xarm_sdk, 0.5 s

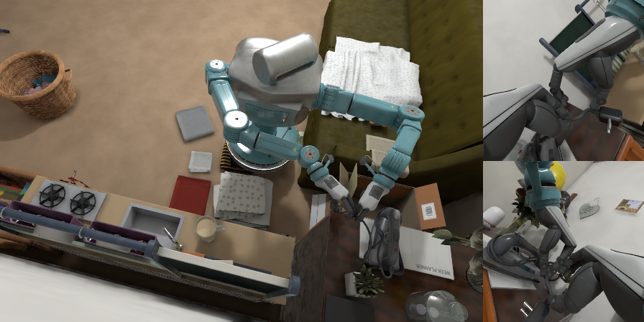R 650 337 875, 49 51 -71, 55 46 70, 45, tips 14 15 123, 21 75 125, 4 75 125. L 654 378 869, 37 -8 -93, -86 35 -37, 0, tips 15 -39 124, 22 -50 126, 4 -50 126. Camera 1023 14 1798, -46 -6 -89, -23 97 5
right.set_servo_cartesian([650.2, 336.7, 874.9, 135.3, -3.1, 132.9])
right.set_gripper_position(396)
right.move_thumb(14.3, 14.8, 123.3)
right.move_index(21.2, 74.5, 125.1)
right.move_middle(3.9, 74.5, 125.2)
left.set_servo_cartesian([653.9, 378.2, 869.4, -158.3, 3.4, -110.4])
left.set_gripper_position(0)
left.move_thumb(15.0, -39.2, 124.4)
left.move_index(21.5, -50.2, 125.7)
left.move_middle(4.1, -50.2, 125.8)

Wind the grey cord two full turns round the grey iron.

right.set_servo_cartesian([615.6, 271.4, 914.9, 135.9, -2.9, 131.6])
right.set_gripper_position(357)
right.move_thumb(15.3, 18.8, 124.3)
right.move_index(21.3, 74.4, 124.9)
right.move_middle(4.0, 75.5, 125.4)
left.set_servo_cartesian([659.2, 381.6, 871.8, -158.6, 3.8, -110.5])
left.move_thumb(18.0, -67.2, 111.4)
left.move_index(18.5, -29.2, 115.6)
left.move_middle(5.1, -39.2, 119.8)
